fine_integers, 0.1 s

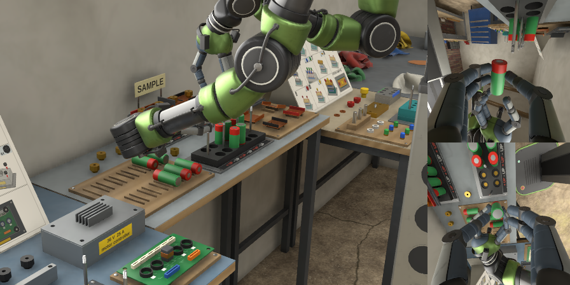R 406 -6 1055, 0 0 -100, -98 20 0, 30, tips 0 -24 145, 12 23 147, -12 23 147. L 421 10 985, -54 -84 -11, 84 -54 6, 20, tips 0 18 144, 12 -19 146, -12 -19 147. Base. Camera -150 1258 1463, 37 -85 -37, -91 -41 2
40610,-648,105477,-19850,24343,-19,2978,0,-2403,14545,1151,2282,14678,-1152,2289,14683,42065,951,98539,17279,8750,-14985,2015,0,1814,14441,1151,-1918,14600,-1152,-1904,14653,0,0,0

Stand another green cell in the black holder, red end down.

40512,-726,104394,-19820,24349,-15,3019,0,-2339,14559,1152,2275,14686,-1151,2251,14678,40986,289,98700,15895,9247,-15719,568,0,697,14002,1152,-1079,14351,-1152,-960,14284,7,-2,-1
